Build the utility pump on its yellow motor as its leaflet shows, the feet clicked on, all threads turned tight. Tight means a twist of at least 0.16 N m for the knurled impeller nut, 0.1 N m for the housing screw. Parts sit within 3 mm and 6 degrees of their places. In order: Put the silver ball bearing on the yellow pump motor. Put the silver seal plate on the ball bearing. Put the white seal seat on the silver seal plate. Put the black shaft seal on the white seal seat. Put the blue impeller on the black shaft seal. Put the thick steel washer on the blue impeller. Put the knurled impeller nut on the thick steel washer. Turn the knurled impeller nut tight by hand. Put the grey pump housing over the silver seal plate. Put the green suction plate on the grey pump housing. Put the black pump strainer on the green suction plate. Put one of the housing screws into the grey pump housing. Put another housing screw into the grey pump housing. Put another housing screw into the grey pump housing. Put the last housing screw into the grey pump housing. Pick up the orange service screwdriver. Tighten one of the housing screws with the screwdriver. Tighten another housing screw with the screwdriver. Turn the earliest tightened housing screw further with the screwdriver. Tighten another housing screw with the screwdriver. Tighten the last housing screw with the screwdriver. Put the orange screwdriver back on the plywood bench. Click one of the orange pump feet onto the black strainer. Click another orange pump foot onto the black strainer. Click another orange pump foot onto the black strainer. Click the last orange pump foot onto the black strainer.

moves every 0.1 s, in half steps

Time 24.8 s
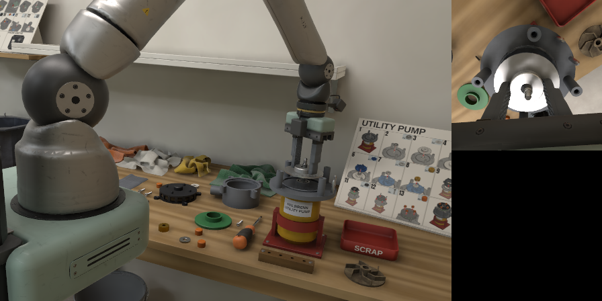C514 R552566467500600500557500418045e497447426

R500532500
R500526500
R500518500
R500514500
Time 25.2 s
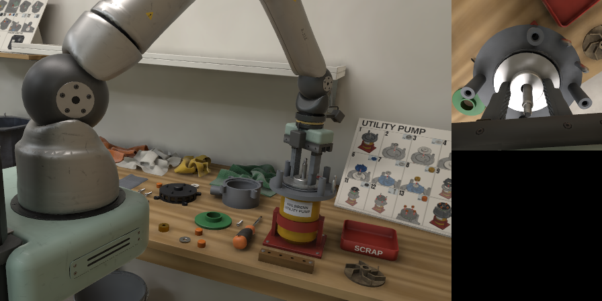C514 R552572467500600500557500418045e500450427

hold
hold
R500504500500500500510
hold
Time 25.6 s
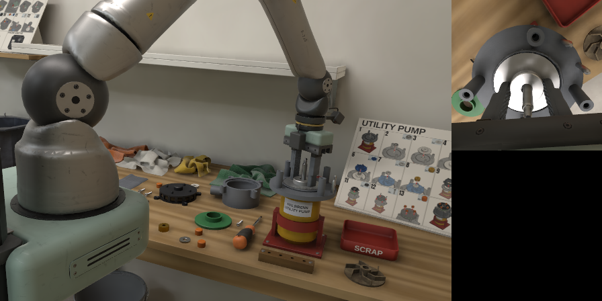C514 R552572467500600500557500418045e500451428

hold
hold
R500498500
R500480500
R497458499
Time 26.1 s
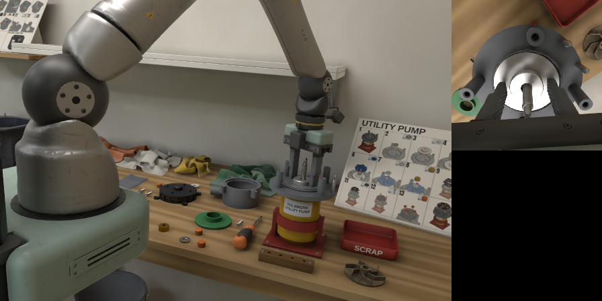C514 R552572467500600500557500418055e499450427

R488426495
R472410490500496500500
R432438494500492500500
R395478509501488502491
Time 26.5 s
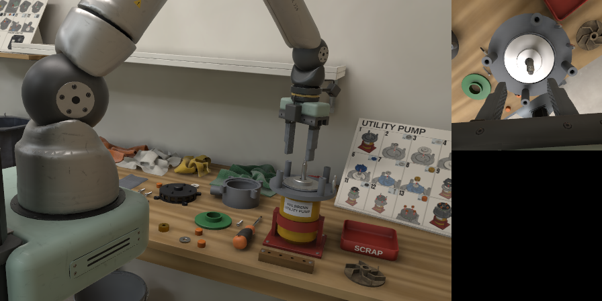C514 R547556466501600501559500419055e489440422

R385510539500484500500
R393524564500480500500e472496524
R404536581498478501500
R412540588498478501500
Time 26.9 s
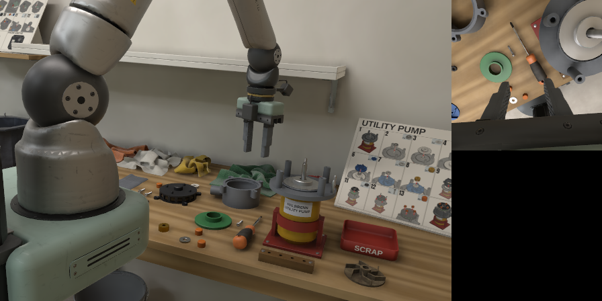C514 R521560478500600501570500429046e481438426

R417542597500476500500
R422544598500476500500
R427548598501476502500
R430548601501474502500
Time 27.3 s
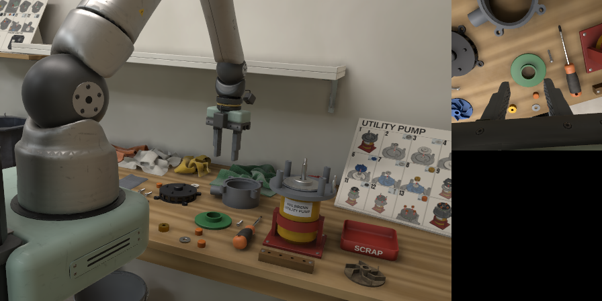C514 R506568497500600500581500441046e479446442

R435550601500474500500
R438552604502476499500
R443554603502478499500
R450556604500478500500
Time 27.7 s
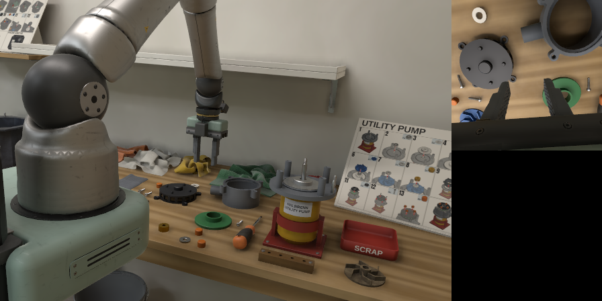C514 R490581522500600500591500459046e477460458

R458562607500480500500
R469564606502482499500
R481560595502484499500
R494554580502488499500
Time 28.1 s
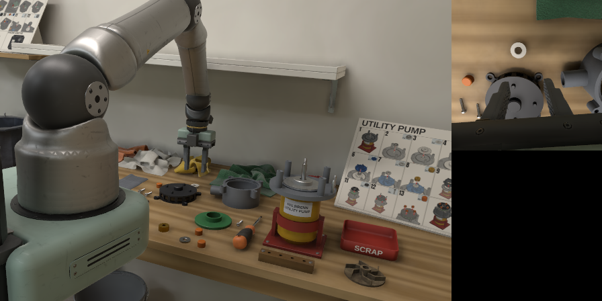C514 R483593542500600500596500471046e473481473

R504538556
R506524533503496501500
R506510515
R505502504500500500500
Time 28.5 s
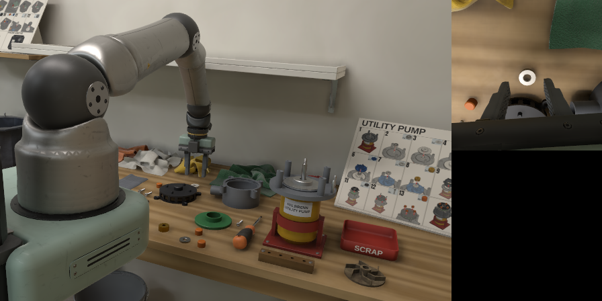C514 R483601553500600500597500476046e473493478

hold
hold
R499514498
R499528494
